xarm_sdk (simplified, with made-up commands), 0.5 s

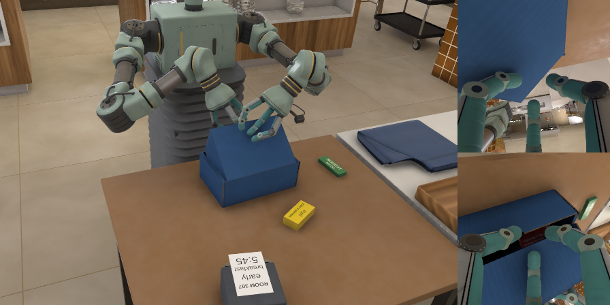R 467 -3 127, 39 41 -82, 41 72 56, 35, tips 0 -26 147, 22 12 147, -21 13 146. L 585 -19 189, -1 -67 -74, 96 21 -20, 37, tips 0 26 146, 23 -13 147, -23 -13 146. Base. Camera 1517 -486 815, -76 33 -56, 37 93 4
right.set_servo_cartesian([467.1, -3.5, 126.9, 146.0, 6.7, 145.9])
right.set_gripper_position(208)
right.move_thumb(0.0, -26.3, 146.6)
right.move_index(21.8, 12.5, 146.7)
right.move_middle(-21.2, 12.7, 146.4)
left.set_servo_cartesian([584.9, -18.5, 188.7, -164.8, 39.7, 112.2])
left.set_gripper_position(220)
left.move_thumb(0.0, 26.4, 146.4)
left.move_index(22.8, -12.9, 146.8)
left.move_middle(-23.0, -13.3, 146.1)
base.move(0.0, 0.0, 0.0)

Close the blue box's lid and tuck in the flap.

right.set_servo_cartesian([471.8, -3.7, 118.9, 145.1, 7.7, 145.6])
right.set_gripper_position(221)
right.move_thumb(0.0, -26.2, 146.2)
right.move_index(22.1, 12.6, 146.8)
right.move_middle(-25.2, 13.6, 147.4)
left.set_servo_cartesian([585.0, -15.2, 183.1, -165.6, 39.8, 113.2])
left.set_gripper_position(218)
left.move_thumb(0.0, 26.3, 146.4)
left.move_index(22.2, -13.3, 146.4)
left.move_middle(-22.9, -13.3, 146.0)
base.move(0.1, -0.1, 0.0)
